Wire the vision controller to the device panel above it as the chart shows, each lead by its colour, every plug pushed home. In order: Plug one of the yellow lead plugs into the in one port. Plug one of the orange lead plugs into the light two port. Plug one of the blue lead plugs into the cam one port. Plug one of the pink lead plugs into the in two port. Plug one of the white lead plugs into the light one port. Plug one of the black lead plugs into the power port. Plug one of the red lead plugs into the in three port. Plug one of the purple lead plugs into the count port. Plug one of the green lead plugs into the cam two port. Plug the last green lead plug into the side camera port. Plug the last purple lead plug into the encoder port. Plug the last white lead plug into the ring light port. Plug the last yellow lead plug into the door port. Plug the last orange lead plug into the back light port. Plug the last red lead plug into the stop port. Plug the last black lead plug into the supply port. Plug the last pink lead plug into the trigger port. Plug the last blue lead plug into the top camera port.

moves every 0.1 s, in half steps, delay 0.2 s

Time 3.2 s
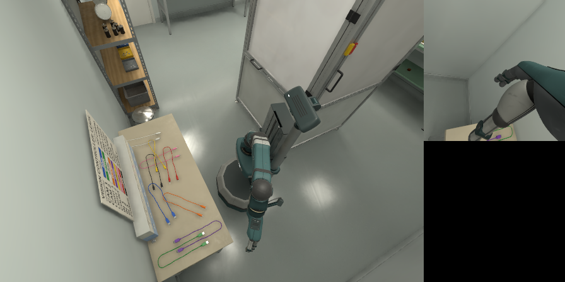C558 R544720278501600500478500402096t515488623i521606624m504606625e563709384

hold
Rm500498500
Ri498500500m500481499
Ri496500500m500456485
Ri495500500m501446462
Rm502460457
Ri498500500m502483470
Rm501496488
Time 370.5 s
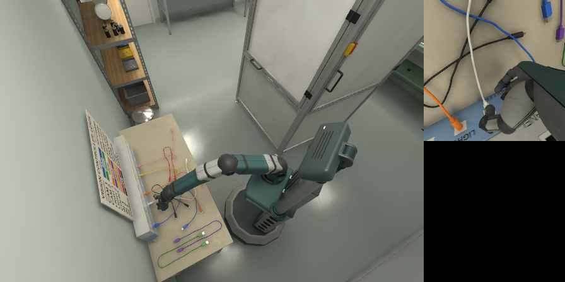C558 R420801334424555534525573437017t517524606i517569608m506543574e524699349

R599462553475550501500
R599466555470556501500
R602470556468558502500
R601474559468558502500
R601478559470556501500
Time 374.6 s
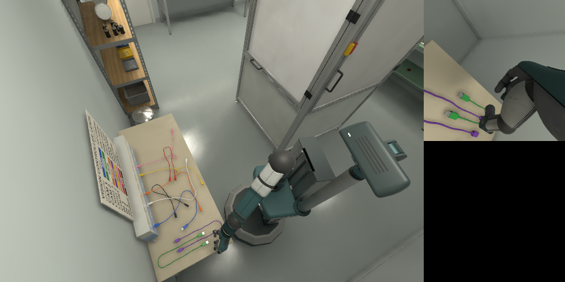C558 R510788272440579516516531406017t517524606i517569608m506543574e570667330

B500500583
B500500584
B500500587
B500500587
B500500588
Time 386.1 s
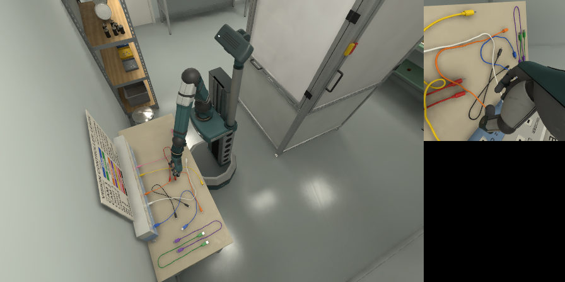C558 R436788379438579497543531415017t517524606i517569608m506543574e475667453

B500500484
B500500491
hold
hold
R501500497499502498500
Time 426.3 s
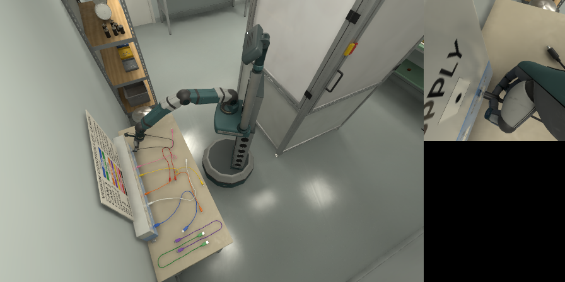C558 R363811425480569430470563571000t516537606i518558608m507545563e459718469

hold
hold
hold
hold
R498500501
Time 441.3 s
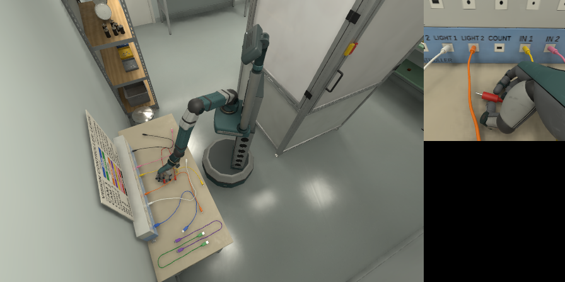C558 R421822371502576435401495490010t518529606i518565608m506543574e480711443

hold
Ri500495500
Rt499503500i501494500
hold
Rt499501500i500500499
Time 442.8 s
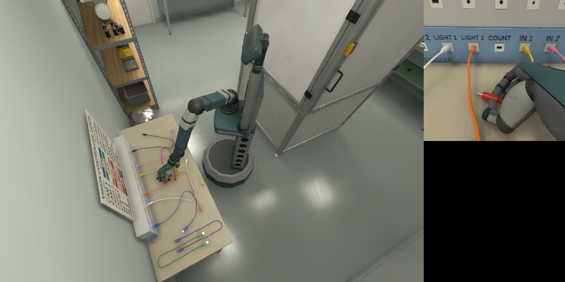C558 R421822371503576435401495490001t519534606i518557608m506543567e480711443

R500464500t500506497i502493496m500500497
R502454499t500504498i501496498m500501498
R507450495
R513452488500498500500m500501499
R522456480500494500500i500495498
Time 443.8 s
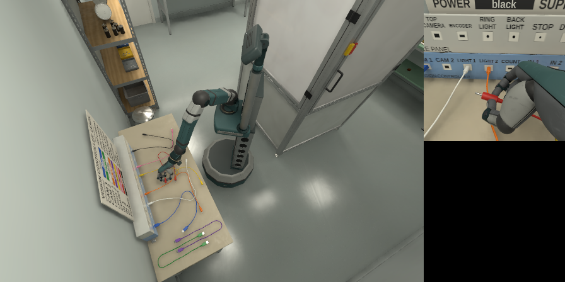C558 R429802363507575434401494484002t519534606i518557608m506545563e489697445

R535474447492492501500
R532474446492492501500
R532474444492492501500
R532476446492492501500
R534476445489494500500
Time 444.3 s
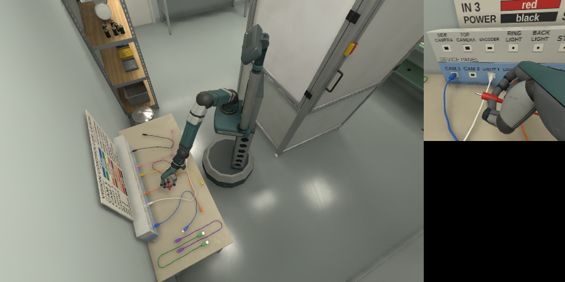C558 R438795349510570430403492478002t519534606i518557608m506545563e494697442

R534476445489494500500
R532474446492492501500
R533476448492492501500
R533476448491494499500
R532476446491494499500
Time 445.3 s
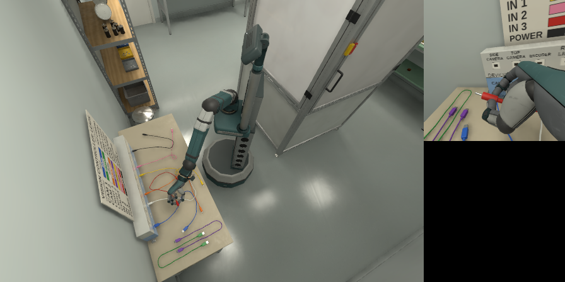C558 R455782321519559422406488468002t519534606i518557608m506545563e502701433

R502496495
hold
R501500502498500501500
hold
hold
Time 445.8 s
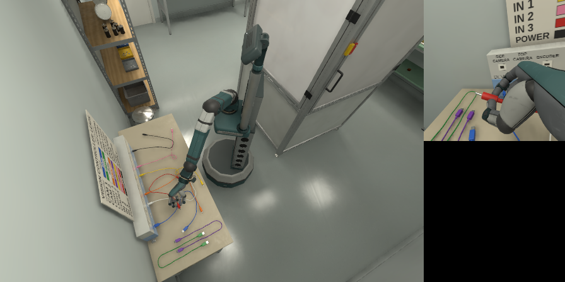C558 R456781319519558421406487468002t519534606i518557608m506545563e502702433

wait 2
R500490500
R500480500
R499470503499500498500
R497462508497502497500
R493450516494504496500
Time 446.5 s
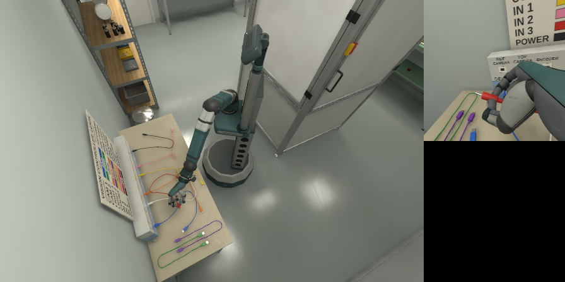C558 R456778319519558421406487468002t519534606i518557608m506545563e503699434

R489440522490506496500
R487432531484508493500
R483428539481510490500
R482424546477512490500
R478420552474514489500
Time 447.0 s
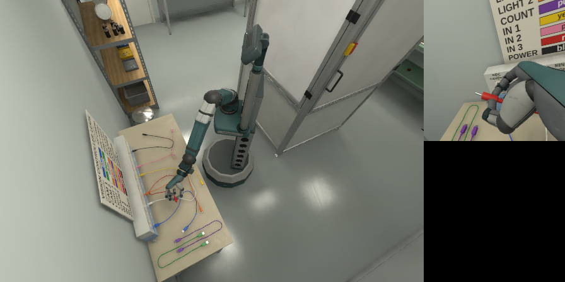C558 R453761326517547413403490476002t519534606i518557608m506545563e504689442

R476420553473514487500i501494497
R476420553473512487500t500506497i501493496
R476420553474512489500t500507497i501492496
R476418553475510491500t501508496i502491495
R476420553477510490500t501509495
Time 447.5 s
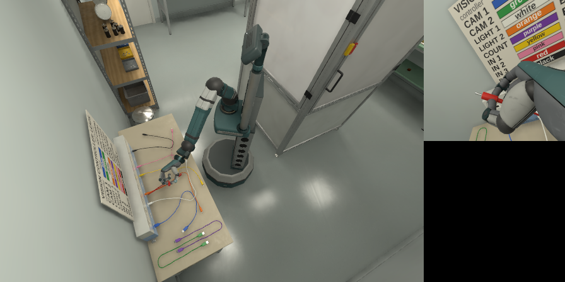C558 R446739339509523403401496489002t519534606i518557608m506545563e507678454

R476420553477510490500i502491495
R476420553477510492500t500508496i501492496
R476420553478508494500t500505498i501495498
R476418553480508493500t500504498i501496498
R475418551481508495500
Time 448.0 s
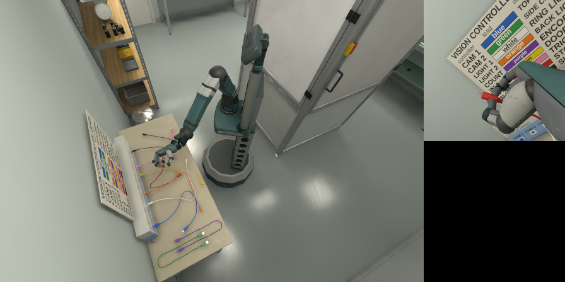C558 R439716353502501400400503499002t519534606i519556608m506545563e511670466

R476418553483508494500
R474418553483508494500
R474418553483508496500
R474416553486508497500
R475418551488508498500i500495497
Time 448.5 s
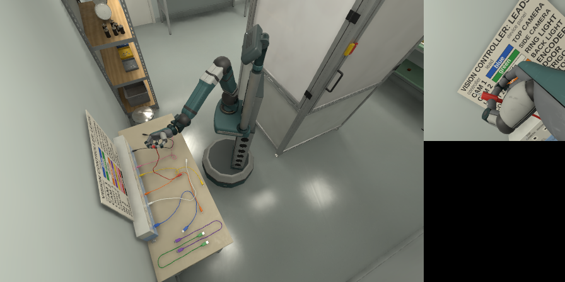C558 R433693367494485401401509505002t519534606i519557608m506545563e517665478

R474416553488508498500
R474416553488508498500
R474416553490508497500i501495498
R476420553493510499500
R477424550494508500500
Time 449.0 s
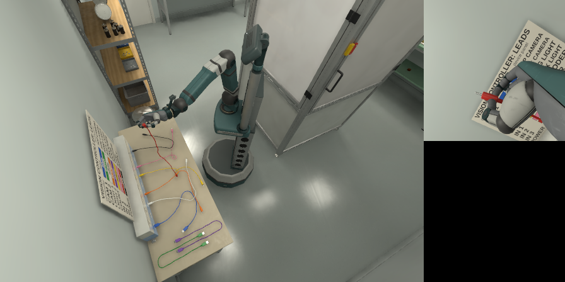C558 R426671381486475404401512512002t519534606i518557608m506545563e523662487

R479432545494508500500
R481442538496506500500
R484454530496506500500
R488466524
R493482514
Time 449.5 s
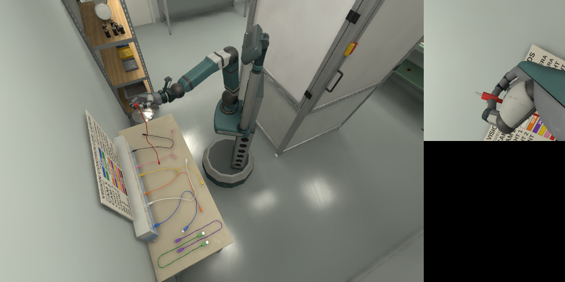C558 R421654392479471407402513517002t519534606i519557608m506545563e527661492

R498492505500502500500
hold
hold
hold
hold
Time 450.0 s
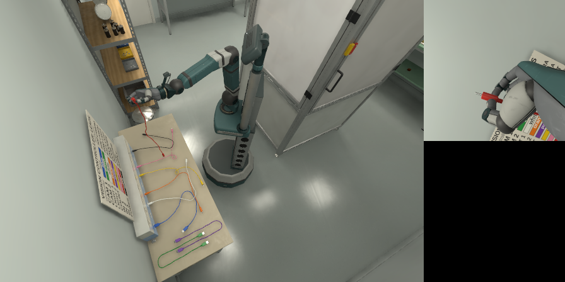C558 R420651393478470407403513518002t519534606i519557608m506545563e527661492

hold
hold
hold
hold
hold
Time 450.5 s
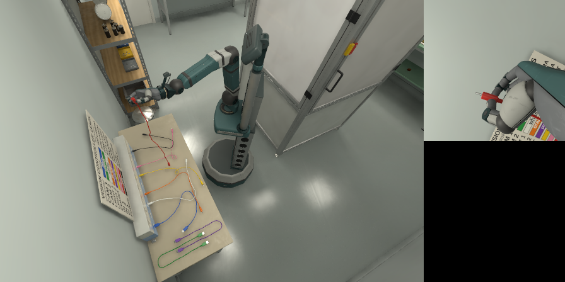C558 R420651393478470407403513518002t519534606i519557608m506545563e527661492

hold
hold
hold
hold
hold
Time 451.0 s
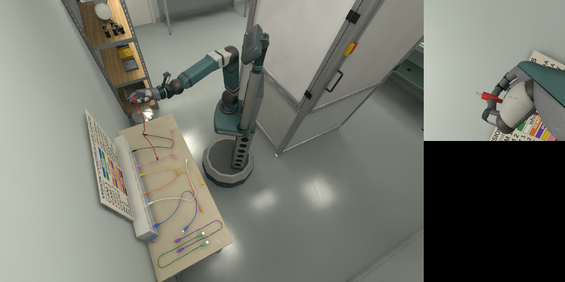C558 R420651393478470407403513518002t519534606i519557608m506545563e527661492

hold
hold
hold
hold
hold
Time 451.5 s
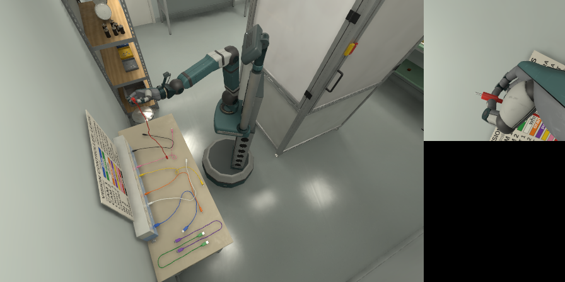C558 R420651393478470407403513518002t519534606i519557608m506545563e527661492

hold
hold
hold
hold
hold
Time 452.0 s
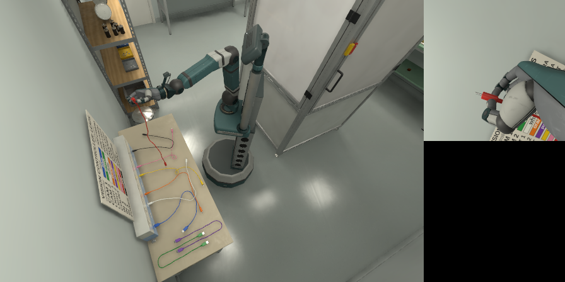C558 R420651393478470407403513518002t519534606i519557608m506545563e527661492

hold
hold
hold
hold
hold
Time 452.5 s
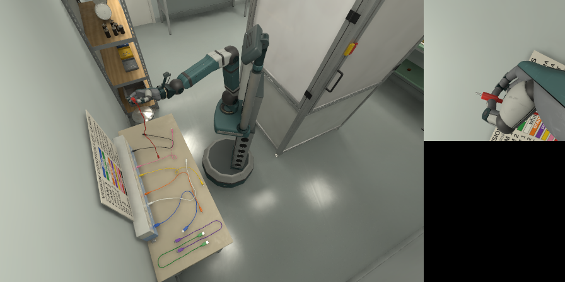C558 R420651393478470407403513518002t519534606i519557608m506545563e527661492

hold
hold
hold
hold
hold
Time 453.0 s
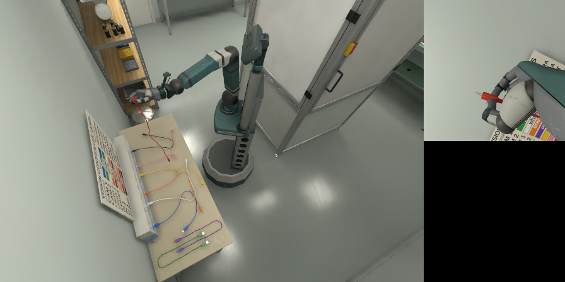C558 R420651393478470407403513518002t519534606i519557608m506545563e527661492

hold
hold
hold
hold
hold
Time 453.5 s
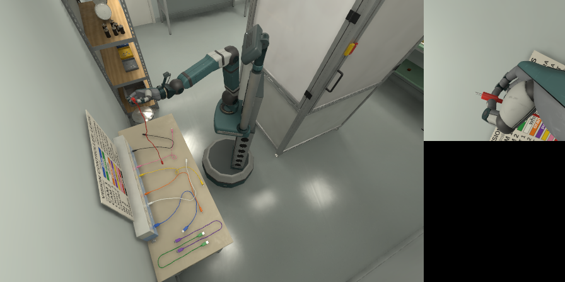C558 R420651393478470407403513518002t519534606i519557608m506545563e527661492

hold
hold
hold
hold
hold
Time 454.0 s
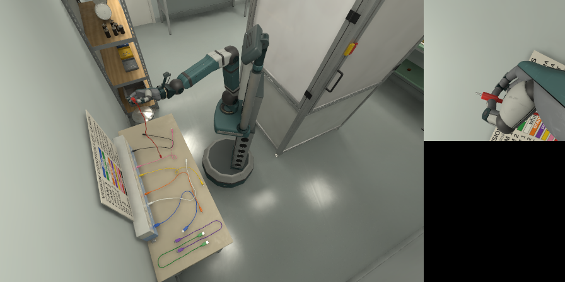C558 R420651393478470407403513518002t519534606i519557608m506545563e527661492

hold
hold
hold
hold
hold
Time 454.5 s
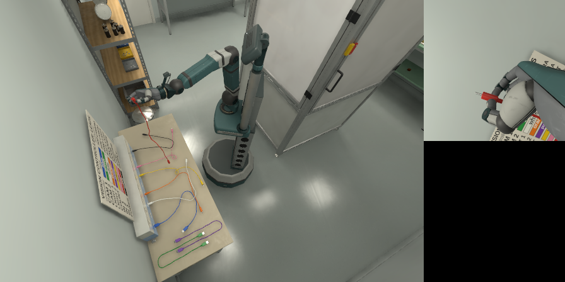C558 R420651393478470407403513518002t519534606i519557608m506545563e527661492

hold
hold
hold
hold
R499500503
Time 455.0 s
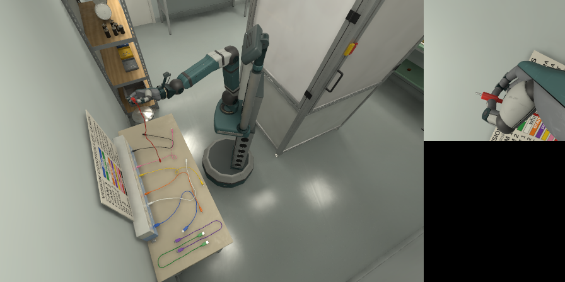C558 R420651393478470407403513518002t519534606i519557608m506545563e527661492

R495500509
R490502519500504500500
R483502528500506500500
R479502534500508500500
R474502543500510500500
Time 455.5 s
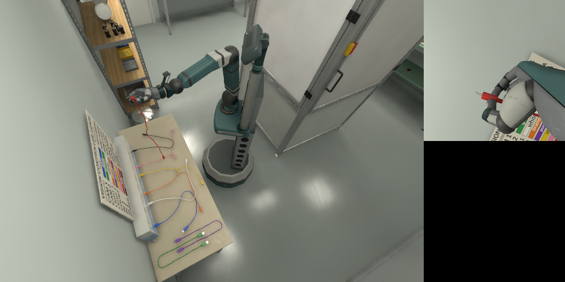C558 R418652397476470408403513521002t519534606i519557608m506545563e528661493

R471502550498510501500
R468504556498512501500
R467504556500512500500
R465504559500514500500
R466504561500514500500
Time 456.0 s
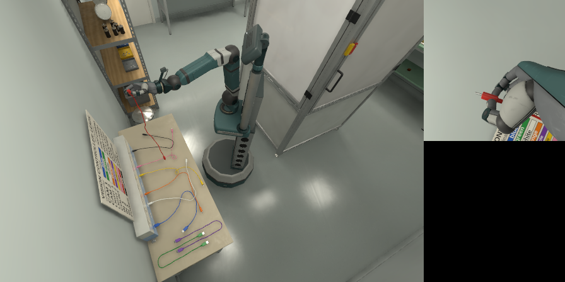C558 R410653410467470411406513530002t519534606i519557608m506545563e528661494

R468504560500514500500
R470502559500512500500
R471502563500514500500
R474504564500514500500
R476504563500514500500
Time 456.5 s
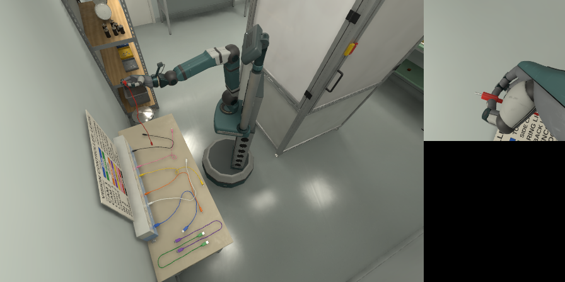C558 R401654425457470415410513541002t519534606i519557608m506545563e529661495

R476502563498514501500
R476502563498514501500
R477504565499514498500
R479504566499514498500
R481504566500514500500
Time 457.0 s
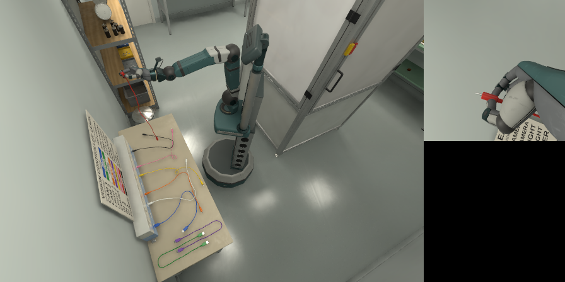C558 R395655442447470421415513551002t519534606i519557608m506545563e529661496

R481504566500514500500t501504498
R484504567500514500500
R488502567500514500500
R488502567500514500500
R491502568500514500500
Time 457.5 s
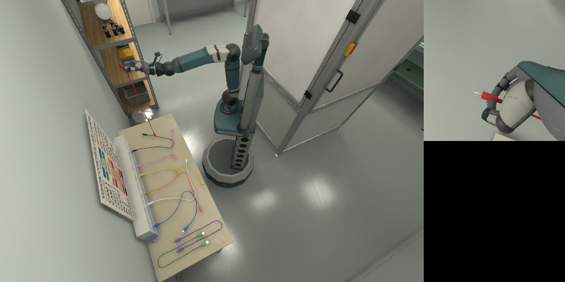C558 R390656459438470427422513561002t520534606i519557608m506545563e530661497

R491504568500514500500
R492504566500512500500
R492508561500512500500
R494516554500510500500
R494524545498508501500t500504498
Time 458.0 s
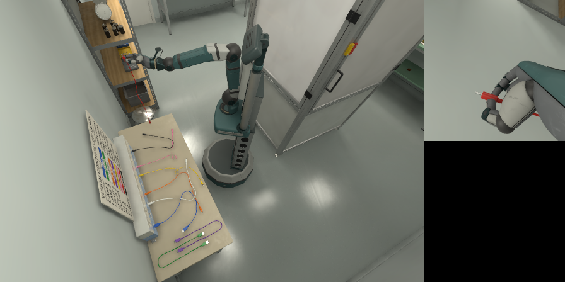C558 R387657476430470435430513570002t520534606i519557608m506545563e531661498

R494532535498506501500
R497538525500506500500
R498542516
R499544509
R499538503
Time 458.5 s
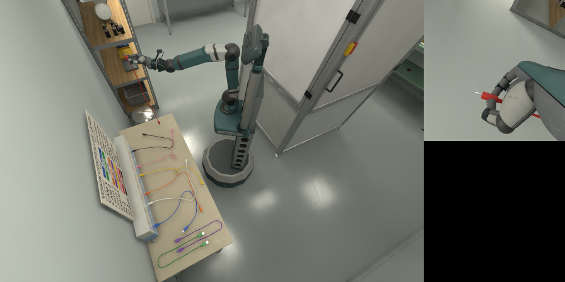C558 R386666484427469439433513573002t520534606i519557608m506545563e529661498

R500528500
R500520500
R500514500
R500508500
R500504500
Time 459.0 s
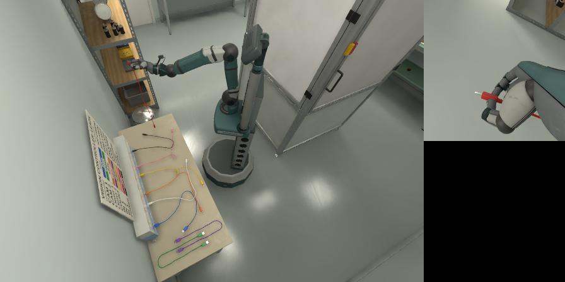C558 R386673485427469439434513574002t520534606i519557608m506545563e527661498

hold
R500502500
R500502500
R500502500
R500502500
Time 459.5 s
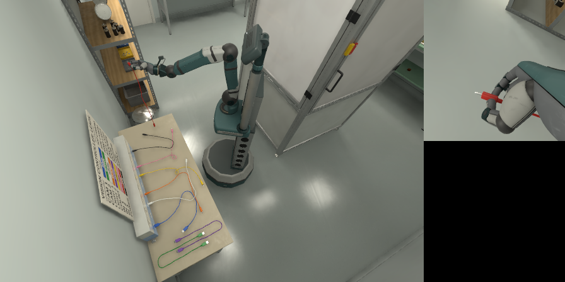C558 R386674485427469439434513574002t520534606i519557608m506545563e526661498

R500502500
R500502500
R500502500
R500502500
R500502500
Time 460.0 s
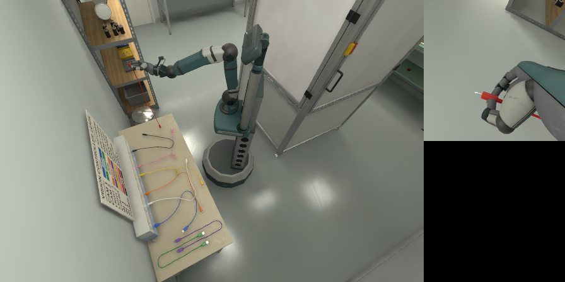C558 R386674485427469439434513574002t520534606i519557608m506545563e526661498

R503502501
R502502499
R502504499
R500506496499500498500
R504512488499498498500
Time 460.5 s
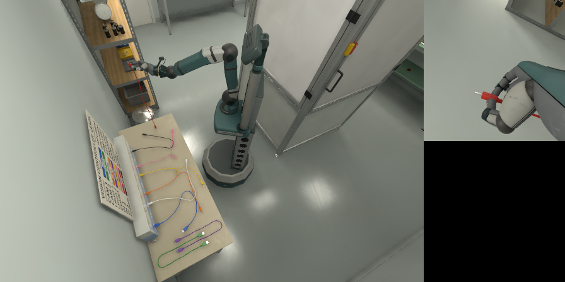C558 R386675485427470439433513574002t520534606i519557608m506545563e526661498

R509518479499496498500
R513528469499494498500
R518538458500492496500
R522548446500488496500
R526556436500486496500
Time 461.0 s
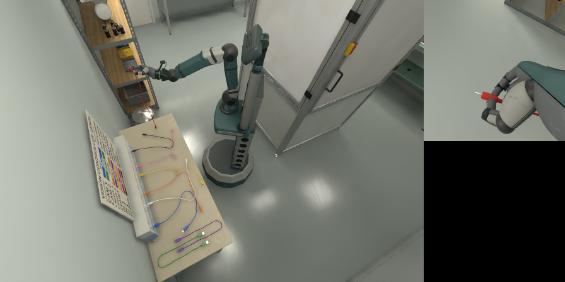C558 R389682478429471436431515570002t520534606i519557608m506545563e527661497

R526562431500486494500
R528562431500484494500
R529562428501484493500t500506497i501494497
R531562427501484491500i501493496
R530560430502484488500t500508496i502492496
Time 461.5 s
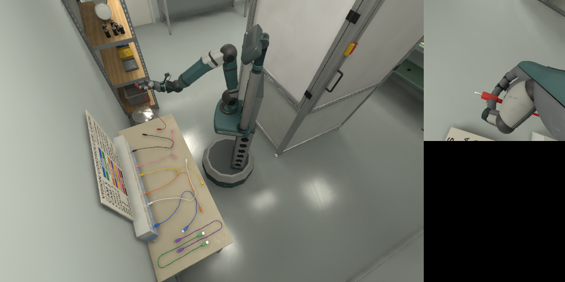C558 R396698461436475427423519561002t520534606i519557608m506545563e524661496

R532556434503484486500i502491495
R533552437505486481500t500510495
R533546442506486478500i501491495
R534542445509486475500
R535542447510486472500
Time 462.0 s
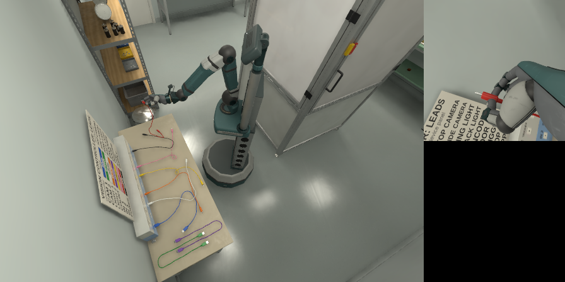C558 R405713444443486419419529551002t519534606i519556608m506545563e524661494

R536540449512488470500
R533536452512488471500
R520522470508492482500
hold
R501500497t501508496i502492496
